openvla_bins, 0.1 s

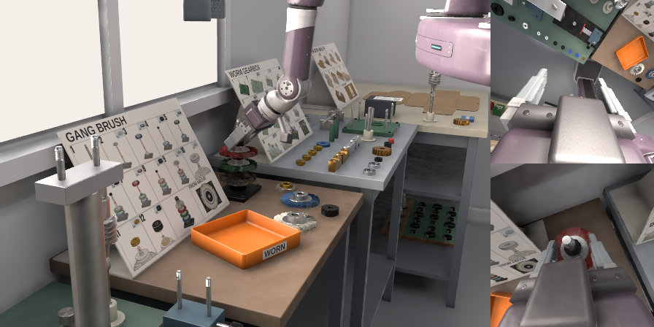R -19 -61 1407, -60 55 57, 55 -23 80, 62. L -44 -174 601, -1 96 29, 11 -29 95, 94. Base. Camera 497, 1 -96 -29

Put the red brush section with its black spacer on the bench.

128 128 129 128 128 128 167 128 128 128 128 128 128 255 128 128 128
